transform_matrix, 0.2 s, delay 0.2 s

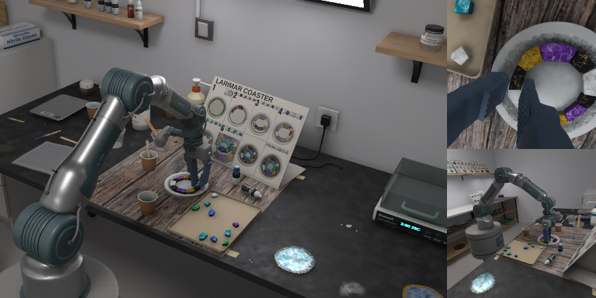R 636 -195 25, -4 -10 -99, 27 96 -11, 17. Base. Camera -878 -606 1034, 85 18 -49, 24 -97 5
matrix: -0.963 0.269 -0.036 0.636 0.271 0.957 -0.102 -0.195 0.007 -0.108 -0.994 0.025; gripper: 0.017
base: 0.000 0.000 0.000

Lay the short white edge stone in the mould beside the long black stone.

matrix: -0.784 0.619 0.049 0.618 0.614 0.784 -0.088 -0.257 -0.093 -0.038 -0.995 0.046
